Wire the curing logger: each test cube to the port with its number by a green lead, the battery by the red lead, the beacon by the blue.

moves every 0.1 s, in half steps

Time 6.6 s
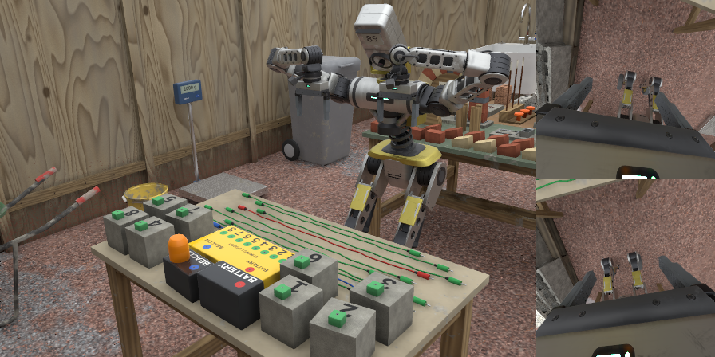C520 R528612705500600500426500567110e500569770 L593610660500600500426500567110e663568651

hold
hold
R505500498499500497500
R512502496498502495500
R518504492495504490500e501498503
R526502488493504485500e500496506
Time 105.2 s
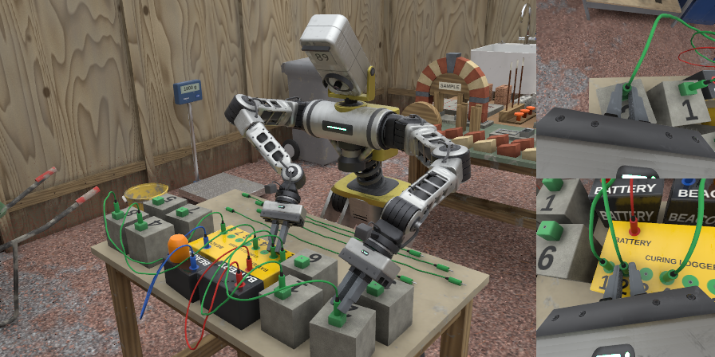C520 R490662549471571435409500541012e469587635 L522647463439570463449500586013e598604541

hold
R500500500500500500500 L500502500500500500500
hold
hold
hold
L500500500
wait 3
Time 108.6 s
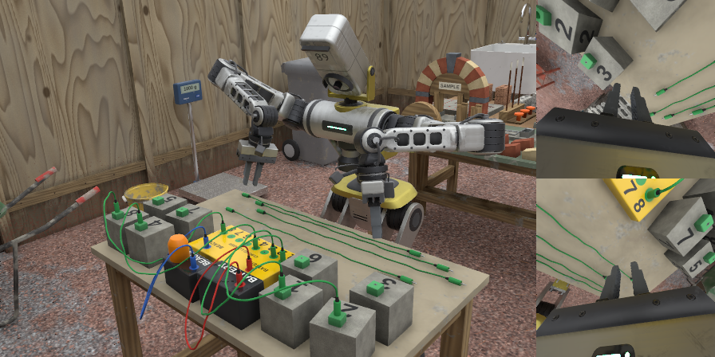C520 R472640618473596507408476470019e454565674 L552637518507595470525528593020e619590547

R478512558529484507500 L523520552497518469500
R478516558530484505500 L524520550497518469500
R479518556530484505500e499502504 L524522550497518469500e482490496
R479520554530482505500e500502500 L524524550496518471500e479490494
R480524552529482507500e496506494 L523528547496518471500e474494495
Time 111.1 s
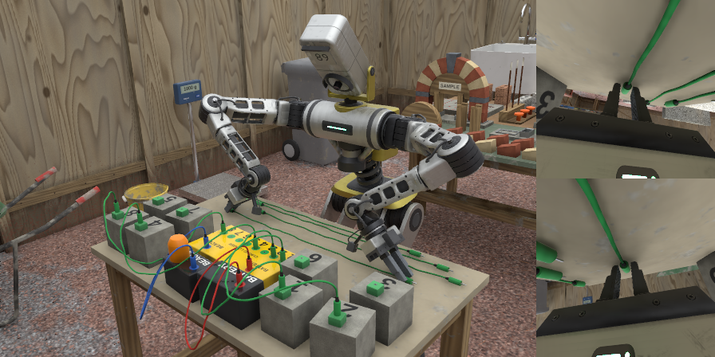C520 R451678658449571549430500429019e442594673 L574678535549571450571500570020e604599542

L500502500
R500502500
R500502500500500500480 L500502500500500500480
hold
L498502499
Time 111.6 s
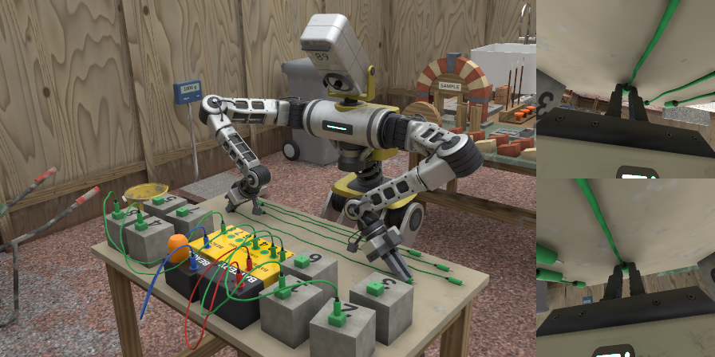C520 R451678658449571549430499429012e442594673 L574678536550571450571500570012e603599542

hold
L498502499500500500500
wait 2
R499498497 L498498499
R499490497e499488502 L498488499e498484499
R498474499e499474502 L500474500e496470500
R500460500e499462502 L500462500e498460499
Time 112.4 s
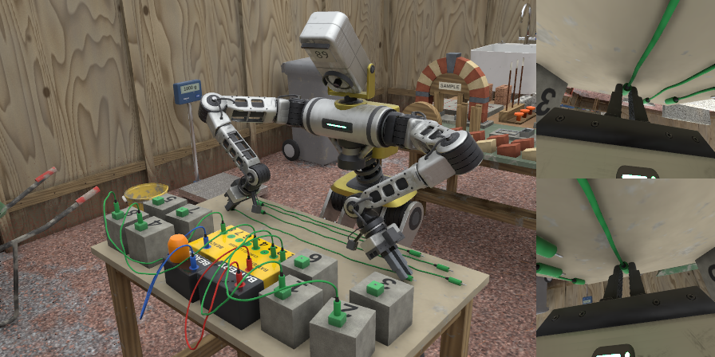C520 R451675658449571549430499429012e442591673 L574675535550571450571500570012e603596542

R500452500e499452502 L500452500e502456501
R500446500e500448504 L500446500e504452501
R500456500e500458504 L500454500e502458501
R500468500e500468500 L500468500e500468500
R500470500e500470500 L500470500e499472497
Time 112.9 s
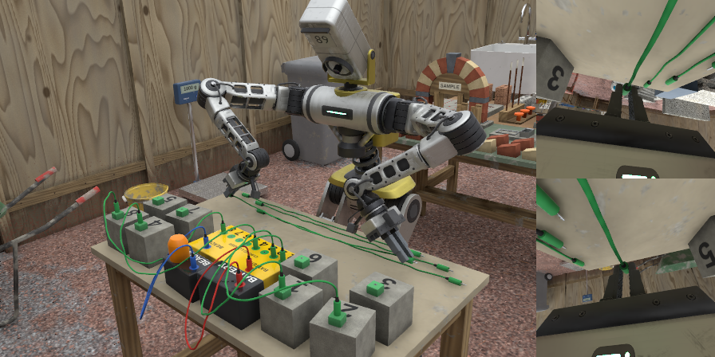C520 R451664658449571549430499429012e442580674 L574664536550571450571500570012e603585542

R500466500e500464500 L500464500e500466500
R499468502e500466500 L500468500e500466500
R500468500e499466502 L500468500e500468500
R500470500e500470500 L500470500e500470500
R500470500e500470500 L500472500e500470500
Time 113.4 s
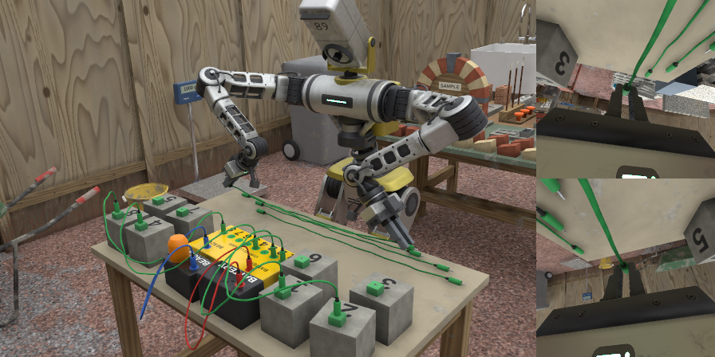C520 R451654658449571549430499429012e442571674 L574654536550571450571500570012e604576542

R500472500e500472500 L500472500e499472497
R500468500e498468499 L500466500e500466500
R500464500e500462500 L501462498e500462500
R500466500e500464500 L500468500e498466499
R500478500e500472496 L500478500e494472498
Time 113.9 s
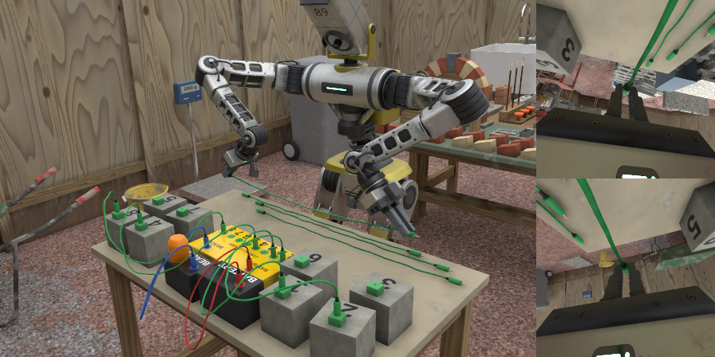C520 R451645658449571549430499429012e442561674 L574645536550571450571500570012e603566542

R500492500 Le492484499
hold
hold
hold
hold
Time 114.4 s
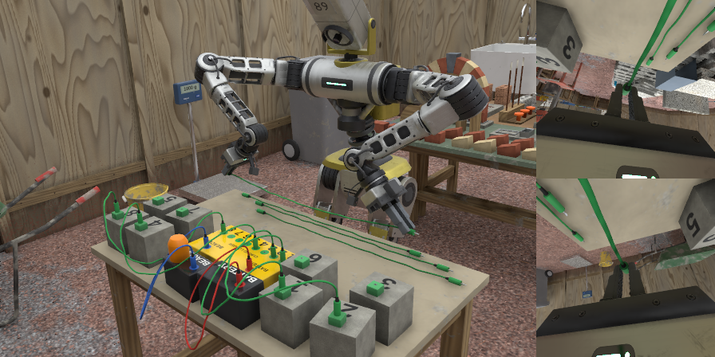C520 R451644658449571549430499429012e442560673 L574644535550571450571500570012e603564542

R499494485494508500500 L489494502502492507500
R498490471485516499500 L475490503501484513500
R493490467480522497500 L471490498501480520500
R487490467477526498500 L471490491502476522500
R483482466475526497500 L470482484503474525500
